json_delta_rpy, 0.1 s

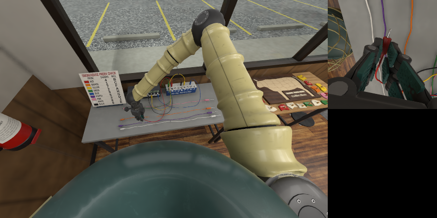R 560 131 96, 0 0 -100, 94 -33 0, 12. Base. Head -6 55. Camera 122 -7 827, 57 -6 -82, -10 -99 0

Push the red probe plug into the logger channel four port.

{"arm": {"position": {"x": 17.8, "y": -1.5, "z": 2.3}, "rotation": {"roll": -0.1, "pitch": -0.2, "yaw": -6.1}, "grip": 0.00}}
